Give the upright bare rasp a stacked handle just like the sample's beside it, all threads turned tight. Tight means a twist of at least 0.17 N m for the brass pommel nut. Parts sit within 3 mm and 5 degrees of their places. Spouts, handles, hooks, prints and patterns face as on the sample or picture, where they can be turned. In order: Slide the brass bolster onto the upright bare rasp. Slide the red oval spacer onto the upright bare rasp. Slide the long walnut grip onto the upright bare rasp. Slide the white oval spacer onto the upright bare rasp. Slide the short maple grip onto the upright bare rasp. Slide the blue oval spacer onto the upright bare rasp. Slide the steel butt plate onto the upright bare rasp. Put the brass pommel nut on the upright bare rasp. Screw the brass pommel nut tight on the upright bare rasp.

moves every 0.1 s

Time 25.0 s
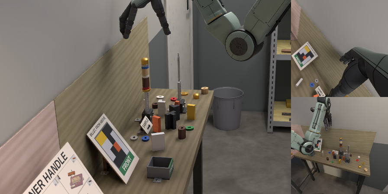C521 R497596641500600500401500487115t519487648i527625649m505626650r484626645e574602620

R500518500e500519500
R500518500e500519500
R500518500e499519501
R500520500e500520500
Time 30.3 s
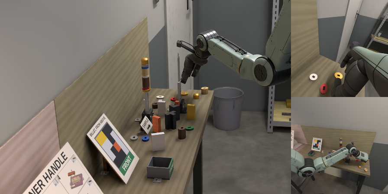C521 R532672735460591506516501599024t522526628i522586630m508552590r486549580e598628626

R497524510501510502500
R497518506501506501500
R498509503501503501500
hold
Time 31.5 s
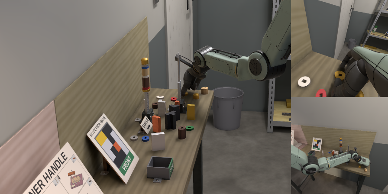C521 R532688742459591510524500597024t522526628i522586630m508552590r486549580e595625632

R500511500
R500504500
hold
hold
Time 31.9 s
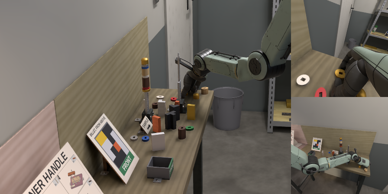C521 R532691742459591510524500597024t522526628i522586630m508552590r486549580e595625633

R500501500t500503500i500497500
R500502500t500504500i500495500
Rt500504501
Rt500503501i500496501
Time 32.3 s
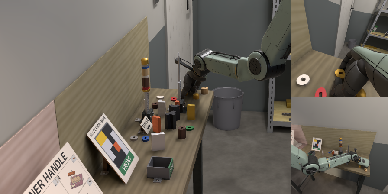C521 R532691742459591510524500597018t522529629i523581630m508552590r486549580e595625633

Rt500503500i501496500
Rt500503500i501495500
Rt500503500i501495500
Rt499500500i499500500
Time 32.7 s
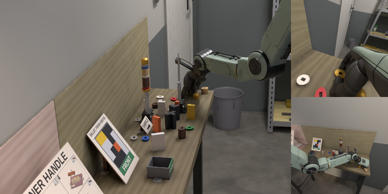C521 R532691742459591510524500597014t523532629i524577631m508552590r486549580e595625633

Rt500503499i500497498m500500499r500500498
Rt500507498i501493497m500500496r500500496
Rt501510497i502490496
R500501500t500509497m500500496r500500496
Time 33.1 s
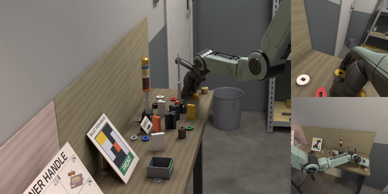C521 R532691742459591510524500597012t523533628i524577630m508552586r486549576e595625633

Rt500511496i502488495m500500496r500500497
Rm500500496r500500497
R500500500m500500496r500501497
R500495499500499499500
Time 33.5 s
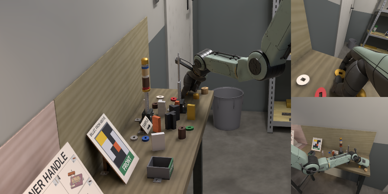C521 R532690742459591510524500597012t523534629i524577631m508553581r486549572e595625633

R499487498500498499500t500508497i502490496m500500496r500501497
R499476495501493500500t500505497i501493497r500501497
R499468491501488500500t500504498i501494498m500501497r500501497
R498466488500485500500t500505497i501493497r500501498
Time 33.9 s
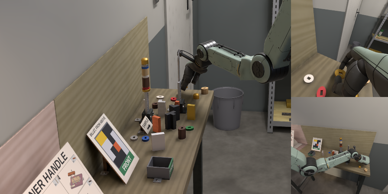C521 R532681740459591507514499599012t523534629i524577631m508553577r486551569e597626630

R497467487500483500500t500506497i501492496r500501499
R497469487500481500500t500507497i501491496m500501499r500501499
R497470487499481501500t500508496i502489495
R497469486499481501500t500510496
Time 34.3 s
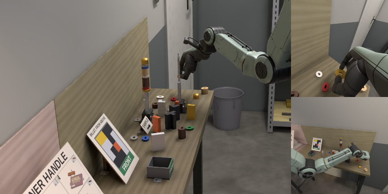C521 R530666732458591494484499599013t523534629i523577631m508554576r486552567e600627630

R498469486500481500500i502488495
R497470486499482500500
R497471487499482500500
R497471487499481501500
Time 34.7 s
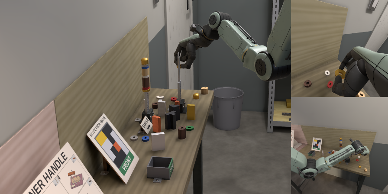C521 R529653726462591483457499590013t523534629i523577631m508554576r486552567e600626633

R497470486499481501500
R497471485499481500500
R497471484499482500500
R497472483499482500500
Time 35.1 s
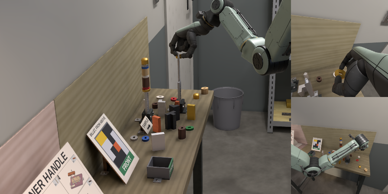C521 R528640718468591473434499575013t523534629i523577631m508554576r486552567e599623639

R497473482499481500500
R497474480498481500500
R496476478498481500500
R496480474499482500500
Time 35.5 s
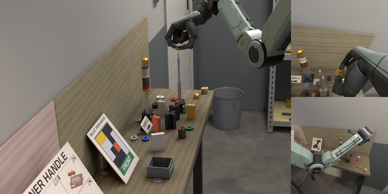C521 R527629709477591464416499554013t523534629i523577631m508554576r486552567e597619645

R496484472499483499500
R496490474500485499500
R497496478500488500500
R499504484499493500500
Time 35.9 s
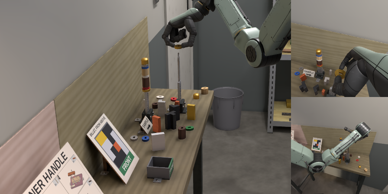C521 R526626699484591462407500537013t523534629i523577631m508554576r486552567e595618645

R499507491499496500500
R499505496
R500502499
hold
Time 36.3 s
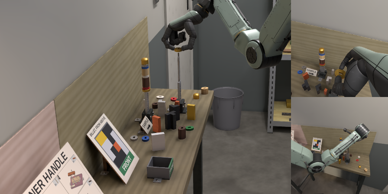C521 R526628696486591460406500534013t523534629i523577631m508554576r486552567e595619644

hold
R500501500499500499500
R500502500499499499500
R499503499499499499500
R500503500
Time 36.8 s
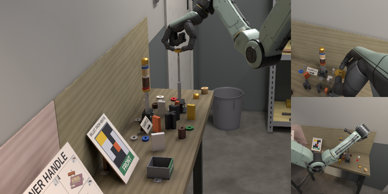C521 R526629696487590459406501533013t523534629i523577631m508554576r486552567e595618645

R500504500
R500505500
R500506499
R500507500
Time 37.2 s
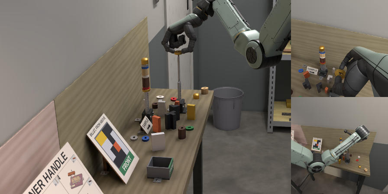C521 R526631696487590459406502533013t523534629i523577631m508554576r486552567e595619644

R500508500
R500509500
R501510500
R501512499
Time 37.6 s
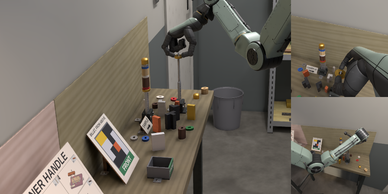C521 R526636696488590459406502533013t523534629i523577631m508554576r486552567e595620643

R500516500
R500521500
R500524500
R500525500
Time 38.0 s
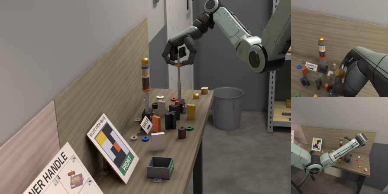C521 R526645696488590459406502533013t523534629i523577631m508554576r486552567e597621640

R500525500t500509496i502489495
R500524499t500510495i502488494
R500521499
R501518500t500509496i502490495
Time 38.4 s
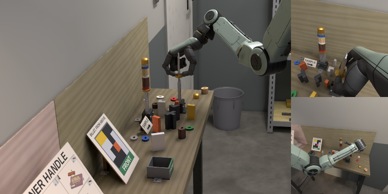C521 R526655696488590458406502533013t522534629i523577631m508554576r486552567e598623638

R500512500t500507497i502491496
R500508500t500504498i501494497
hold
hold
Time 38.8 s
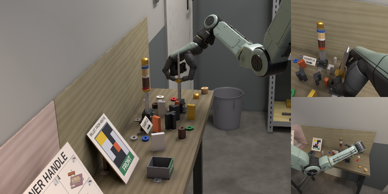C521 R526659696487590459406502533013t523534629i523577631m508554576r486552567e598623637

hold
Rt500503498i501495498
Rt500501499i500498499
Rt500499500i500501500
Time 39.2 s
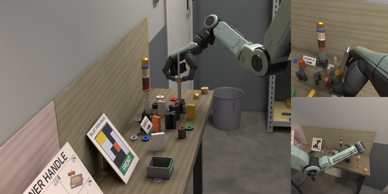C521 R526659696487590459406502533013t523534629i523577631m508554576r486552567e598623637

hold
Rt500499500i500501500
Rt500498500i500501500
Rt500496500i500503500
Rt500493500i499507500m500499504r500499503
Rt500496500m500498508r500497507
